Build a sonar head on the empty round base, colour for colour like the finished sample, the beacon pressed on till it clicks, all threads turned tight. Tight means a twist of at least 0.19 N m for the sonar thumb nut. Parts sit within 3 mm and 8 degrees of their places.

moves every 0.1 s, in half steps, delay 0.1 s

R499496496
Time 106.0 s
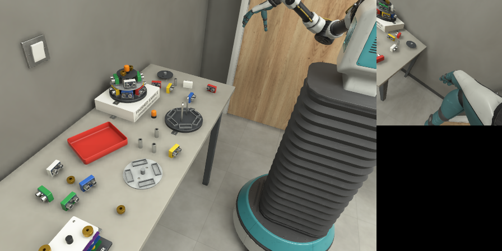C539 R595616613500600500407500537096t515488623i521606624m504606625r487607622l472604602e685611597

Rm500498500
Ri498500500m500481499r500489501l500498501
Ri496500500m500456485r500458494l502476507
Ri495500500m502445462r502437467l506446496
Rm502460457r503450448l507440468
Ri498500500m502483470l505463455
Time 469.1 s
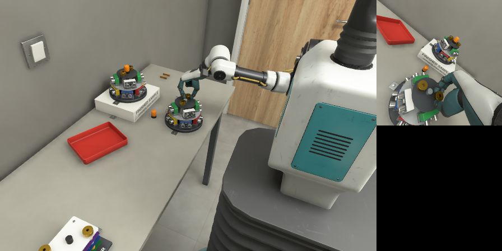C539 R510654492499600500410500543015t511533623i524559624m507565625r491540558l479539553e611617464

R498496500500534498500t511537481i497486494m498478489
R498496500500534498500t512537481r500501499l500501499
R498496500500534500500t514537481
R498496500502534500500
R498496500502534500500r500502499l500501500
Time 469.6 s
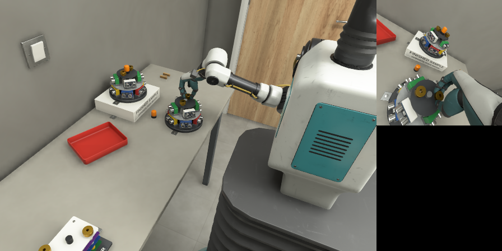C539 R510654492499600499426500567012t508534623i524558624m505564625r490541557l478541551e603629455

R498496500501532498500
R499494502500534498500t518536481m500478489
R499494502500534500500
R500496500502526500500t519537481
Rt520537480i496487494m494477488
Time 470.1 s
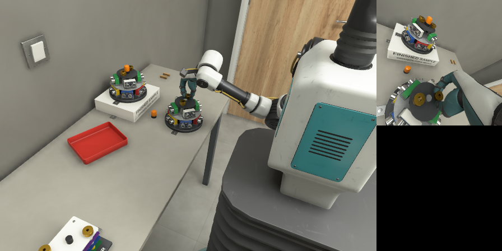C539 R510654493500600500450500586013t507533623i525558624m512564625r490543556l478542551e591638444

hold
Rt522537480m498477488
R498494500t512534483m506486493
hold
Rt510522491i496491497m504490495r500499502l500499501
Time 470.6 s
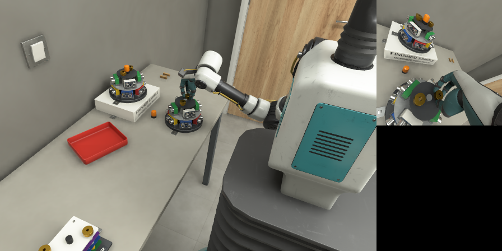C539 R511654492500600500450500587010t507536622i527560624m502561624r490543556l478542551e591639443

Rt508502500i497501500m502500499r500498506l501499503
Rt508489502i498509501m503506500r500499506l501498505
Rt509488502i498511501m502506500r500499504l500499504
Rt508489502i499509501m502506501r500500502
Rt502495501i499503501m500503501r500500502l500500502
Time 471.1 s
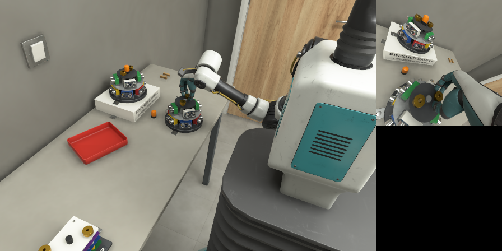C539 R510654493500600500451500587029t515525624i525569625m506569625r490541562l478540556e590639443

Rt499499500i499500500m500500501
R500494498t499502500m500499500r500500502l500500502
R500484498t499502500
R500474498500498500500r500499501
R499472494500488500500r500499501l501500501
R497476488500472500500l501499501
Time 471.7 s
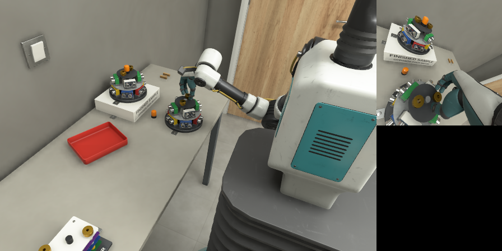C539 R510652493500600500450500587031t515524625i524570625m507570625r490541565l478540559e590638444

R493482481500446500500
R491488473500422500500
R490494466500402500500
R487496462498392500500
R487498462498394500500
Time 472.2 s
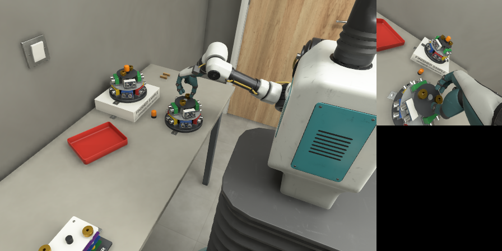C539 R508648488501600501413500549031t515524625i524570625m507570625r490540566l479539560e604625459

R486500466498404500500
R488506474499426502500
R489508482499450502500
R495516489498474500500
R499522494
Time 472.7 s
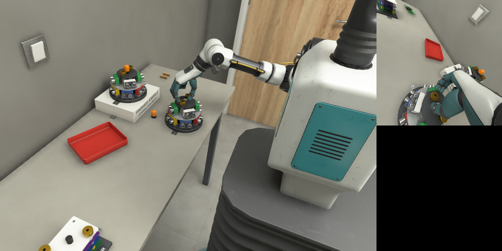C539 R506650481500600500403500477031t515524625i524570625m507570625r490540566l479539560e605614468

R501520498
R500512498
hold
hold
Rt500502500i500499500m500499500
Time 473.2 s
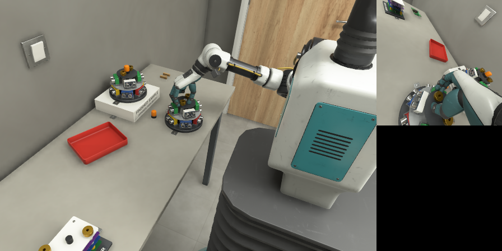C539 R506654480500600500404500473031t515524625i524570625m507570625r490540566l479539560e603618466

Rt500513500i500488500m500488500
Rm500488500
Rt500503499i500498499m500498499
Rt501513495i499498498m499495496r500500499l500500499
Rt503525489i498493496m499489493r500500497l500500497
